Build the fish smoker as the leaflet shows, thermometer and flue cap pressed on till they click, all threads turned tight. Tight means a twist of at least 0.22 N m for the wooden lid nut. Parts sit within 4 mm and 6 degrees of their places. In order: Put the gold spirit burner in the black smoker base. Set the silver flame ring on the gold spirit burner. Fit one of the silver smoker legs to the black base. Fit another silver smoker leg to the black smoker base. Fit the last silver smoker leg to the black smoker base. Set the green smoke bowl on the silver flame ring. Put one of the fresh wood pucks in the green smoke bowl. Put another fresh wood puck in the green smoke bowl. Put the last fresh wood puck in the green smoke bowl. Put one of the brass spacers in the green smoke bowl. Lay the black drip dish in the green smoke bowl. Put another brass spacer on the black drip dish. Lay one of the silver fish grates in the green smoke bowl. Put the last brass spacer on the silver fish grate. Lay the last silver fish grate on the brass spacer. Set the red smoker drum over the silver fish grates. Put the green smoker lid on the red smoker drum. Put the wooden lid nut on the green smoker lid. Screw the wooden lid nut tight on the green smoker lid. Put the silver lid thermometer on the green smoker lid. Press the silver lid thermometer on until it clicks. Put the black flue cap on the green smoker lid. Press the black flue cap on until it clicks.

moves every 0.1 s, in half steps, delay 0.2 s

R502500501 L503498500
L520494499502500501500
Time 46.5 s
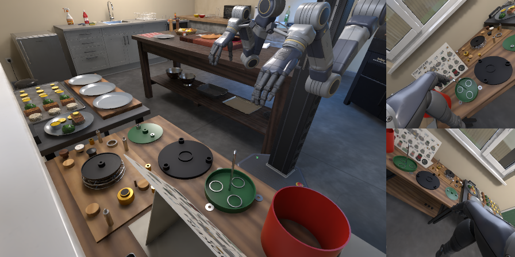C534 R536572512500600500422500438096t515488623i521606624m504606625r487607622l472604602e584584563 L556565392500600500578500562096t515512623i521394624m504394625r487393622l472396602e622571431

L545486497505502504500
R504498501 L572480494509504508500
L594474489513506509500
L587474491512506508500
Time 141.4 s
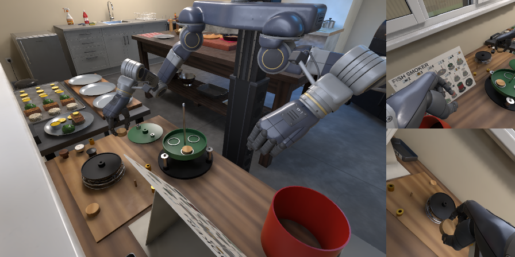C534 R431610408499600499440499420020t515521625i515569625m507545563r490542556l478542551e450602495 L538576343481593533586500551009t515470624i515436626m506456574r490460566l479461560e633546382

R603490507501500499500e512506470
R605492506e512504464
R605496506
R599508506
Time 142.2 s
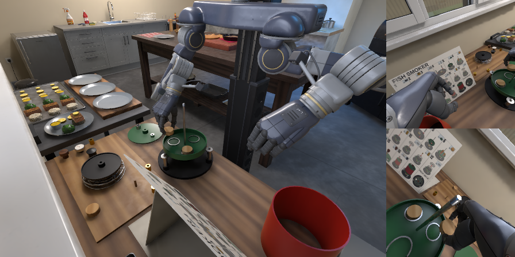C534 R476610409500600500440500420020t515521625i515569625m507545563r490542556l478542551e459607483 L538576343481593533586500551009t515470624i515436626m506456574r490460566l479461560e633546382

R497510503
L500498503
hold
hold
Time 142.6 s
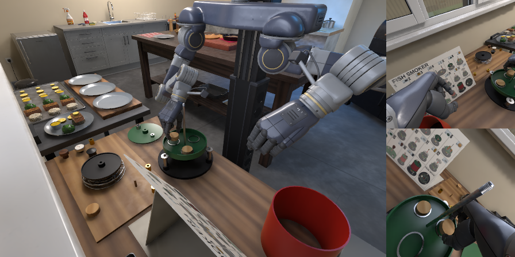C534 R479616409500600500440500420020t515521625i515569625m507545563r490542556l478542551e462609487 L538575343481593533586500551009t515470624i515436626m506456574r490460566l479461560e633546382

R499502501
R499508501
R499510501
R499510501
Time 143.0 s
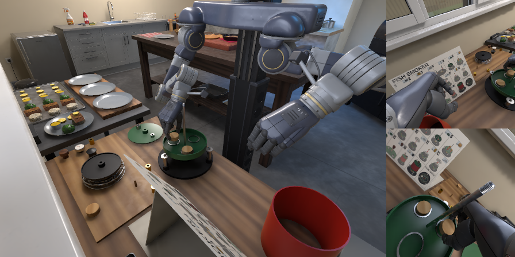C534 R479617409500600500440500420020t515521625i515569625m507545563r490542556l478542551e462609487 L538575343481593533586500551009t515470624i515436626m506456574r490460566l479461560e633546382

R500510500
R501508501
R500508503
R500508503
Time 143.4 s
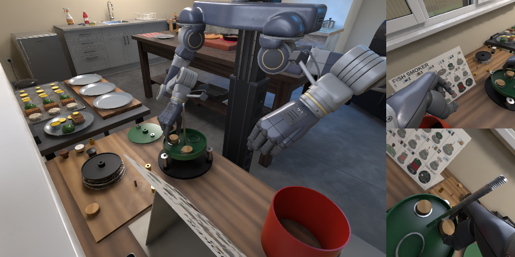C534 R478619408500600500440500420020t515521625i515569625m507545563r490542556l478542551e464610489 L538575343481593533586500551009t515470624i515436626m506456574r490460566l479461560e633546382

R500508503
R500508503
hold
hold
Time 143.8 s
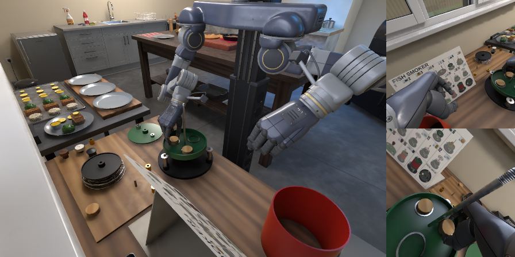C534 R478621408500600500440500420020t515521625i515569625m507545563r490542556l478542551e465610490 L538575343481593533586500551009t515470624i515436626m506456574r490460566l479461560e633546382

R500500503
hold
R500500503t502516496i501486497r500501500
hold
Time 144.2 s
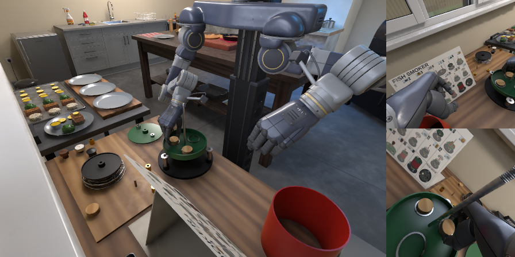C534 R478621409500600500440500420020t515522624i515569625m507545563r490542556l478542551e465610490 L538575343481593533586500551009t515470624i515436626m506456574r490460566l479461560e633546382

hold
hold
Rt500507499i501492499
Rt499500500i501500500
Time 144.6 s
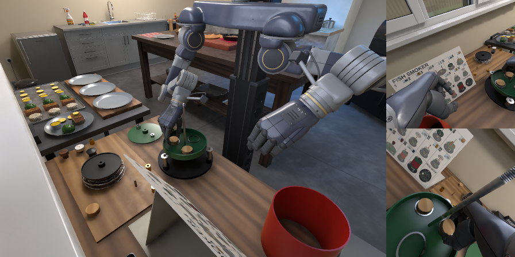C534 R478621409500600500440500420020t516522624i514570625m507545563r490543556l478542551e465610490 L538575343481593533586500551009t515470624i515436626m506456574r490460566l479461560e633546382

Rt500498500i500501500
Rt500498500i500503500
Rt500497500
Rt500498500i500502500
Rt500499500m500499503r500499502l500499502
Rm500499507r500497504l500499503
Rt500498500i501503500m500498507r500498506l501498506
R500498503m499500506r500499504l500499504
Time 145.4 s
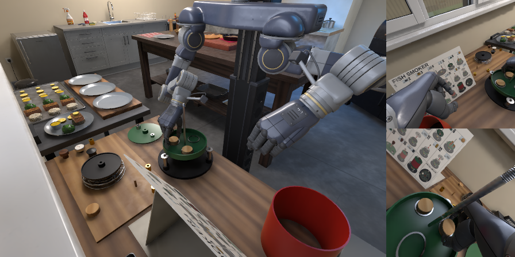C534 R478621409500600500440500420026t515518624i514574626m507544564r490542557l478542551e465611491 L538575343481593533586500551009t515470624i515436626m506456574r490460566l479461560e633546382

R500490503t500496500i500505500m499500504l500500503
R502480504m500501503r500500502l500500502
R494468497501498501500t500496500i500504500r500500502
R481454482502492504500r500500502
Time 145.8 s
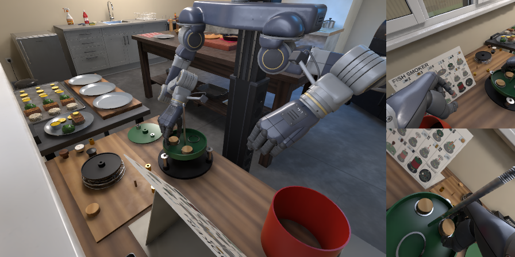C534 R478620409500600500440500420029t515516624i515578626m506543572r490540562l478540557e465610490 L538575343481593533586500551009t515470624i515436626m506456574r490460566l479461560e633546382

R468448461500486508500r500500502l501500501
R455450443500482511500r500500502
R446454435502478513500e445446448
R443456432503476514500l500499501e449444455
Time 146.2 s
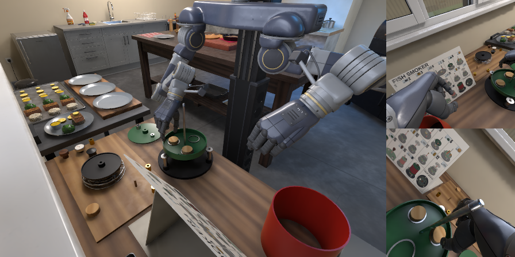C534 R474611404496600501445499417035t515513624i515581626m506544574r490540565l478540558e457605481 L538575343481593533586500551009t515470624i515436626m506456574r490460566l479461560e633546382

R443458432502476516500e459446461
R443462432502476516500e467448465
R440476429502474516500e471456472
R439494428500472517500e478464479
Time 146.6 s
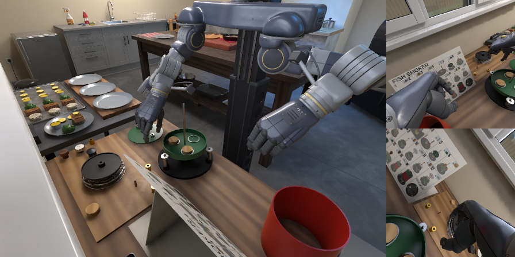C534 R461602388485599502461496408035t515512624i515581626m506544574r490540566l479539560e446593470 L538575343481593533586500551009t515470624i515436626m506456574r490460566l479461560e633546382

R440516429500474517500e486474486
R442536434502474516500
R446554438502474516500
R450564442500474517500
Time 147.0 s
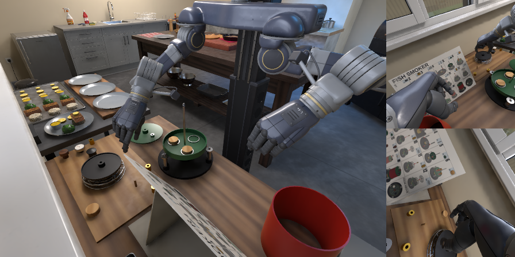C534 R448600372473596500480495402035t515512624i515581626m506544574r490540566l478539560e441584464 L538575343481593533586500551009t515470624i515436626m506456574r490460566l479461560e633546382

R452570446500476517500
R452570446502476516500
R452570446500476514500
R452570446500476514500
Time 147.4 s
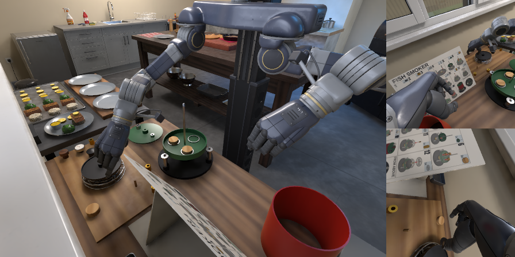C534 R436612358462592496500496400035t515512624i515581626m506544574r490540566l478539560e442582461 L538575343481593532586500551009t515470624i515436626m506456574r490460566l479461560e633546382

R458564454500478514500
R469548465500482511500
R480530481500490508500
R493514496
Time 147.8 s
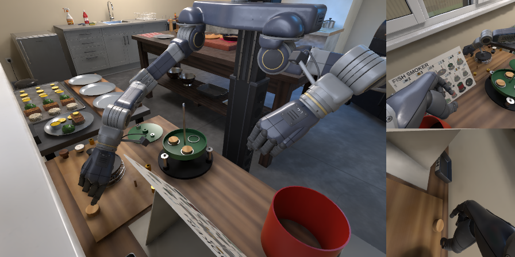C534 R425627345454588491518499402035t515512624i515581626m506544574r490540566l478539560e446579453 L538576343481593533586500551009t515470624i515436626m506456574r490460566l479461560e633546382

R499504504
hold
hold
hold
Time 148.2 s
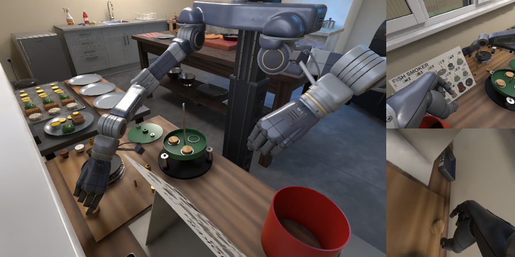C534 R422630342451587489522500402035t515512624i515581626m506544574r490540566l478539560e448578449 L538575343481593533586500551009t515470624i515436626m506456574r490460566l479461560e633546382

R503520503
R504536504t500501500i500499500
R499536504t500506500i500495500r500500499l500500499
R492524503t500503500i500497500r500501500l501500500
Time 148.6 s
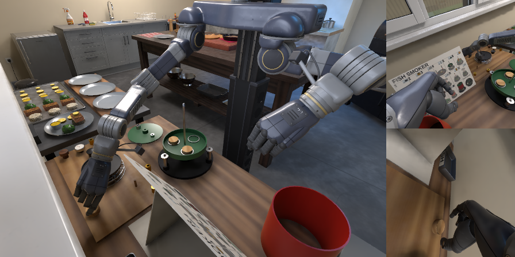C534 R422632342451587489522500402035t515512624i515581626m506544574r490540566l478539560e448578449 L538575343481593533586500551009t515470624i515436626m506456574r490460566l479461560e633546382

R493514502t500504500i500495500
R497506503t500504500i500494500r500500501
R499500501
Rt500504500i500494500
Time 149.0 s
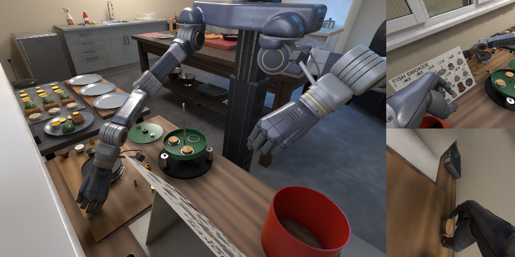C534 R421639342451587489522500402029t515516624i515577626m506544574r490541566l479539560e451580448 L538575343481593533586500551009t515470624i515436626m506456574r490460566l479461560e633546382

Rt500504500i500494500
Rt500504500i500494500
Rt500504499i500495498r500500499
Rt500510498i501490497m500500497r500500497l500500498
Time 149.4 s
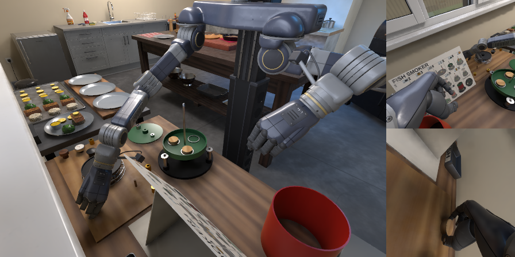C534 R421639342451587489522500403022t515520625i515571626m507544574r490540566l479539560e451580448 L538575343481593533586500551009t515470624i515436626m506456574r490460566l479461560e633546382

Rt501515497i502486496l500500497
Rm500500497r500500497
R502496504t501515497i502486497m500500497r500500497l501500497
R500478506500498500500m500500497r500500497e490492504
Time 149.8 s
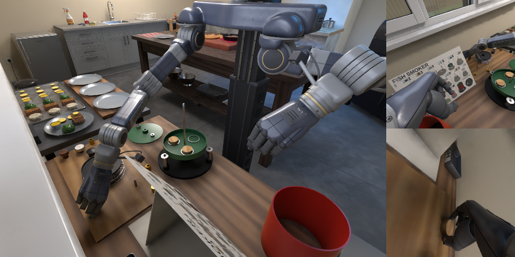C534 R421639342451587489522500402021t515521624i515569625m507544572r490540564l479539558e451580448 L538575343481593533586500551009t515470624i515436626m506456574r490460566l479461560e633546382

R503460511m500500497r500500497l501501498e476488516
R521452533499498499500m500500497r500500497l500500498e466508542
R540454560500496500500e465528569
R551460577500494500500m500500497r500501497l500500498e471534577
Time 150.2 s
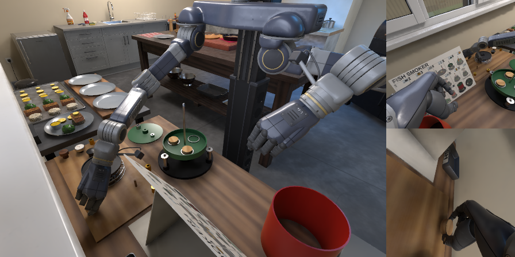C534 R421635342451587488523500403020t515521624i515569625m507544568r490540561l480539555e448578450 L538576343481593533586500551009t515470624i515436626m506456574r490460566l479461560e633546382

R557466585500492500500
R559470586500492500500
R559472586501492499500m500501498r499501499l500501499
R559472586503492500500
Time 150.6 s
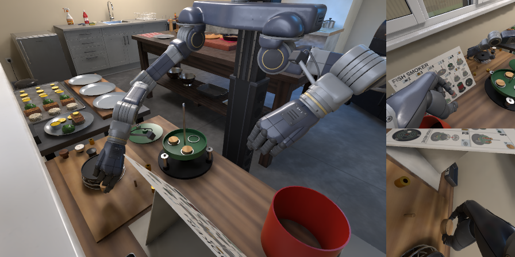C534 R432626357452586485527499404020t515521624i515569625m507544564r491541557l479539552e442586467 L538575343481593533586500551009t515470624i515436626m506456574r490460566l479461560e633546382

R559470586503492500500e503524561
R560470588501494499500t502515497r500502499l500501499e506522558
R557472588501494499500e513522556
R557472588503492500500e515522553
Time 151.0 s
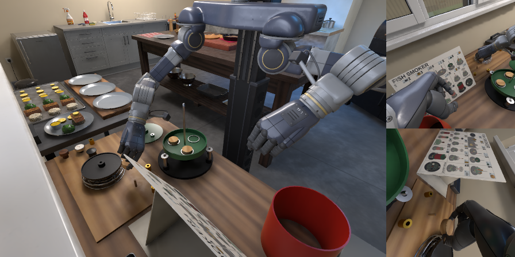C534 R445619376453586483533499406021t515521624i515569625m507545563r490541557l479540551e442593482 L538575343481593533586500551009t515470624i515436626m506456574r490460566l479461560e633546382

R559470586501492501500e517520549
R559470586500492500500e518518548
R559470586501492499500e518514545
R559472586503492500500e518512542
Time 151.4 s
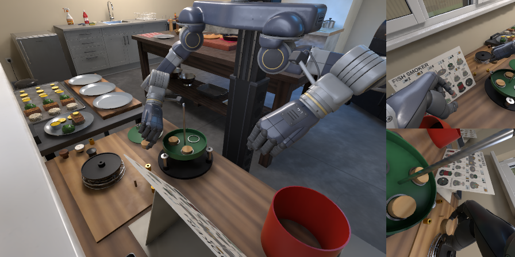C534 R458612395454586480538499408021t516521624i515569625m507545562r490543556l478541551e446598494 L538576343481593533586500551009t515470624i515436626m506456574r490460566l479461560e633546382

R560472588503494500500e518510539
R562472586503494500500e515508534
R563478582501492499500e512504528
R572498558501490499500e512508511
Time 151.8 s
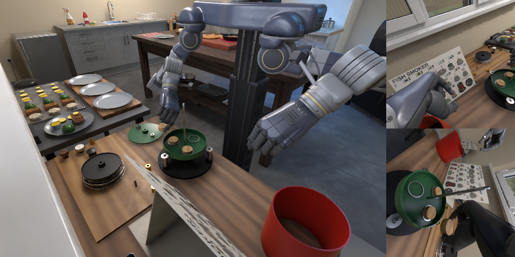C534 R472606413455586477544499410021t516521624i515569625m507545562r490543556l478541551e451601505 L538575343481593533586500551009t515470624i515436626m506456574r490460566l479461560e633546382

R581520528501488501500
R578542488501488501500
R563558457501492499500
R547552454501494499500
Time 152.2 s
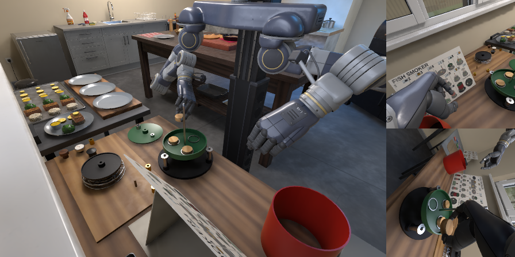C534 R488605425457586474550499413021t516521624i515569625m507545562r490543556l478541551e453603507 L538575343481593533586500551009t515470624i515436626m506456574r490460566l479461560e633546382

R533538465500494500500
R518520481
hold
hold
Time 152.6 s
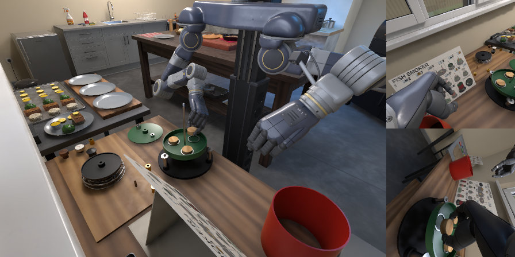C534 R499616416458587473555500416021t516521624i515569625m507545562r490543556l478541551e458607500 L538576343481593533586500551009t515470624i515436626m506456574r490460566l479461560e633546382

hold
hold
R500504500
R501508499
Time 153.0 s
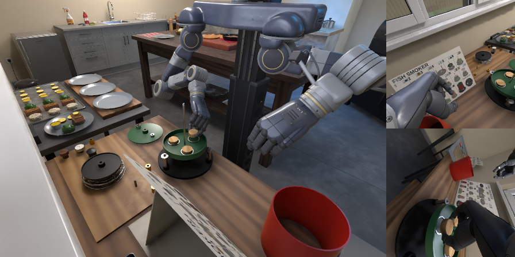C534 R499617415458587472555500416021t516521624i515569625m507545562r490543556l478541551e459607499 L538575343481593533586500551009t515470624i515436626m506456574r490460566l479461560e633546382

R501510499
R501510499
R500508500500502503500
R500508500
